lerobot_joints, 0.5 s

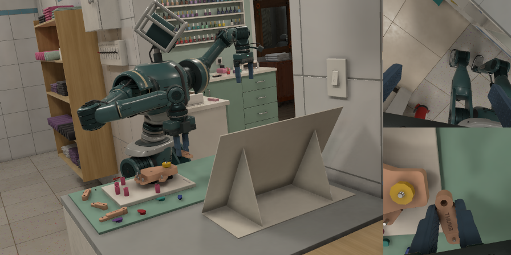R joints 68 74 -62 118 -92 99 59, 380 -339 110, 0 0 -100, 29 96 0, 22. L joints -9 120 36 124 -51 92 -133, 307 281 278, 0 0 -100, 0 -100 0, 110. Torso joints 387. Base. Camera 1290 -1471 529, -59 78 -22, 81 58 -11
{"right_j1.pos": 67.8, "right_j2.pos": 74.4, "right_j3.pos": -61.6, "right_j4.pos": 118.0, "right_j5.pos": -91.8, "right_j6.pos": 98.8, "right_j7.pos": 58.9, "right_grip.pos": 20, "left_j1.pos": -9.1, "left_j2.pos": 120.4, "left_j3.pos": 36.4, "left_j4.pos": 124.3, "left_j5.pos": -51.2, "left_j6.pos": 91.7, "left_j7.pos": -132.8, "left_grip.pos": 100, "t1.pos": 387.0, "forward.pos": 0.0, "left.pos": 0.0, "turn_left.pos": 0.0}

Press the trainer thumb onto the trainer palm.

{"right_j1.pos": 62.6, "right_j2.pos": 87.0, "right_j3.pos": -61.2, "right_j4.pos": 106.4, "right_j5.pos": -90.9, "right_j6.pos": 91.7, "right_j7.pos": 83.5, "right_grip.pos": 0, "left_j1.pos": -9.1, "left_j2.pos": 120.4, "left_j3.pos": 36.3, "left_j4.pos": 124.3, "left_j5.pos": -51.2, "left_j6.pos": 91.7, "left_j7.pos": -132.8, "left_grip.pos": 100, "t1.pos": 387.0, "forward.pos": -0.1, "left.pos": -0.1, "turn_left.pos": 0.0}
